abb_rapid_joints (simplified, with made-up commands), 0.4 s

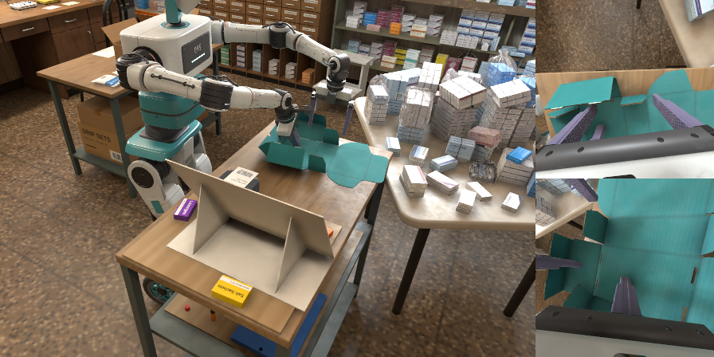R joints 91 13 -111 85 -89 43 -107, 508 76 17, 17 43 -89, 2 -90 -43, 0. L joints 92 15 -102 47 -79 86 -62, 604 164 69, -5 0 -100, 100 -5 -5, 128. Torso joints 386. Base. Camera 819 -1245 811, -25 78 -58, 94 33 3
T_ROB_R: MoveAbsJ [90.8,13.2,-110.5,84.9,-89.2,42.6,-106.6], v10, fine, tool0;
T_ROB_R: g_MoveTo 0.0;
T_ROB_L: MoveAbsJ [92.0,15.1,-101.6,46.9,-79.1,85.8,-62.1], v10, fine, tool0;
T_ROB_L: g_MoveTo 127.8;
Set_torso [386.2];
Set_base [0.0,0.0,0.0];

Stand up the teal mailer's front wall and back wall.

T_ROB_R: MoveAbsJ [89.0,12.0,-111.7,83.0,-90.1,41.8,-106.8], v40, fine, tool0;
T_ROB_L: MoveAbsJ [89.3,15.3,-102.2,47.7,-79.3,85.1,-61.7], v100, fine, tool0;
Set_torso [385.0];
